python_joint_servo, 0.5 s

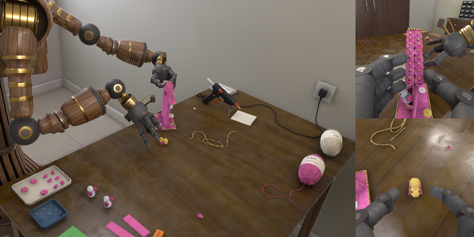R joints -12 24 123 -7 -74 128, 508 -401 57, 63 -36 -69, -45 -89 6, 43, tips 0 -31 145, 23 102 129, 0 29 147, -23 103 129. L joints 52 -19 24 73 -86 -13, 611 -205 149, -24 -97 -10, -97 24 -2, 25, tips 0 21 145, 23 -20 146, 0 -21 147, -23 -20 146. Torso joints 700. Camera 69 -1421 814, 39 76 -53, 91 -40 9
right.servo_j([-0.204, 0.414, 2.152, -0.118, -1.290, 2.235])
right.gripper.move(0.043)
right.move_thumb(0.000, -0.031, 0.145)
right.move_index(0.023, 0.102, 0.129)
right.move_middle(0.000, 0.029, 0.147)
right.move_ring(-0.023, 0.103, 0.129)
left.servo_j([0.907, -0.323, 0.413, 1.282, -1.493, -0.234])
left.gripper.move(0.025)
left.move_thumb(0.000, 0.021, 0.145)
left.move_index(0.023, -0.020, 0.146)
left.move_middle(0.000, -0.021, 0.147)
left.move_ring(-0.023, -0.020, 0.146)
torso.move(0.700)

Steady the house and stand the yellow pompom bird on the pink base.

right.servo_j([-0.192, 0.431, 2.142, -0.088, -1.317, 2.241])
right.move_middle(0.000, 0.030, 0.147)
right.move_ring(-0.023, 0.102, 0.129)
left.servo_j([0.908, -0.323, 0.412, 1.282, -1.492, -0.234])
left.gripper.move(0.023)
left.move_middle(0.000, -0.020, 0.147)
